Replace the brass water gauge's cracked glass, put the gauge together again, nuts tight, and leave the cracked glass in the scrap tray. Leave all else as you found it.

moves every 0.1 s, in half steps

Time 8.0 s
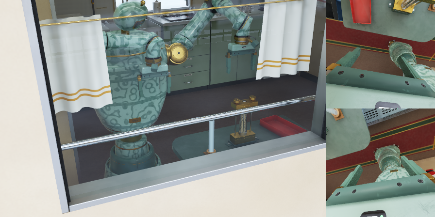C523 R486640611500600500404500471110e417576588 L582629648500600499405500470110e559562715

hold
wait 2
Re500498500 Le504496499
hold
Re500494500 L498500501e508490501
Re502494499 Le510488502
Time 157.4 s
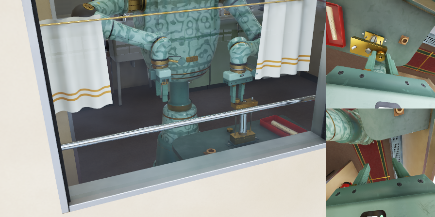C523 R492637591499600501534501406064e428550578 L570643594500600500406500467026e607599655

L501500502500618500500e498504501
L501500502498616501500
L503500503498616501500
L503500503500618500500e498502504
L503500503500618500500
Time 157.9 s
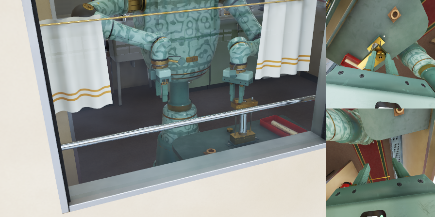C523 R492637591499600501534501406064e428550578 L569643594500600499427500568026e607600655

L504500502500618500500
L504500502500616500500e500502500
L504500502500616500500
L504500502500618500500
L506500500500610500500e498500501
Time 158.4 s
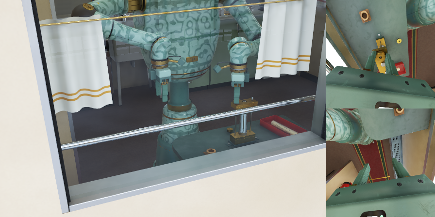C523 R492637591499600501535501406064e428550578 L569643595500600500527500596026e607600655

L504500499500568500500
L504500499500526500500
hold
hold
L504500499500498500510
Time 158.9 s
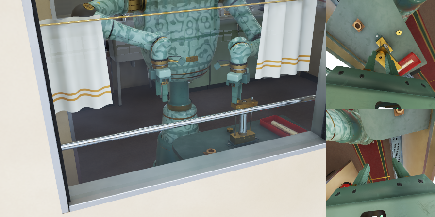C523 R492637591499600501535501406064e428550578 L569643595499600500555500583026e607600656

hold
hold
hold
L498498501499492498500
L498498501499452498500
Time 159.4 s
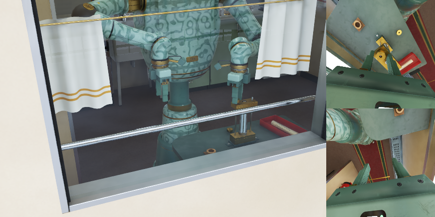C523 R492637591499600501535501406064e428550578 L570643594500600500553500585036e607600656

L500500500500408500500
L500500500500386500500e498502501
L501500502502382499500
L498500501502384499500
L500498500500384500500e500500500
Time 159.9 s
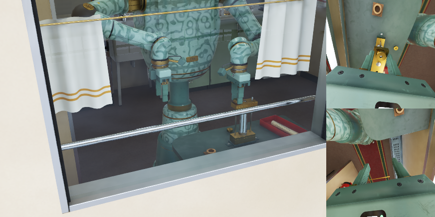C523 R492637591499600501535501406064e428550578 L570643594500600500460500592036e607600655

L500498500500382500500
L500500503500382500500
L501500502502384499500e499500498
L500500500502384499500
L498498501500384500500
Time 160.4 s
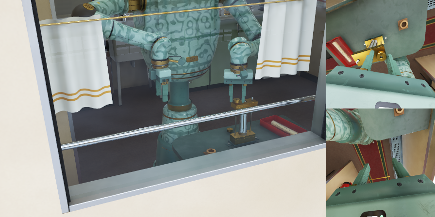C523 R492637591499600501535501406064e428550578 L570643594501600500400501507036e607600655

L498498501500382500500e500500500
L500500500500382500500
L500500500500382500500
L501498502502382499500e500500500
L501498502502390499464
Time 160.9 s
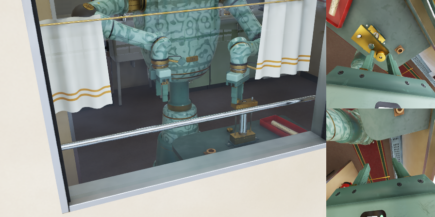C523 R492637591499600501535501406064e428550578 L570643594500600500448500415036e607599655

L498500501500432500500
L500500500500474500500
hold
L500500500500508500500
L500500500498550501500
